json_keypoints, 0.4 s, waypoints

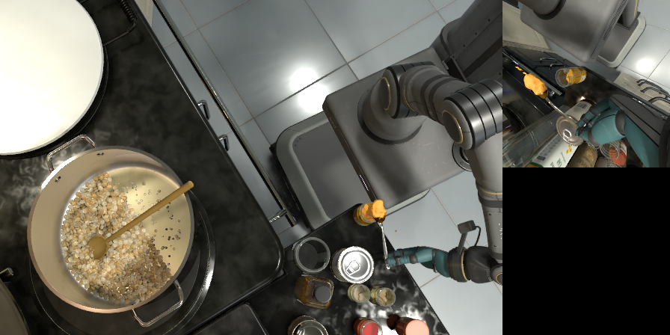R 239 280 128, 95 -32 -5, -11 -17 -98, 0, tips 13 35 104, 19 44 105, 3 44 105. Camera 493 174 1209, -8 -17 -98, -90 44 0
{"arm": {"points": [125.2, 317.9, 134.2, 239.9, 281.2, 137.7, 237.7, 277.9, 118.1], "thumb": [12.8, 34.9, 104.1], "index": [18.5, 44.4, 104.5], "middle": [3.5, 43.8, 105.1]}}

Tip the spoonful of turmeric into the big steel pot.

{"arm": {"points": [125.7, 301.2, 172.8, 242.1, 270.4, 175.6, 239.9, 266.8, 156.0], "thumb": [15.1, 53.8, 95.5], "index": [16.4, 32.8, 99.1], "middle": [4.0, 36.6, 101.3]}}
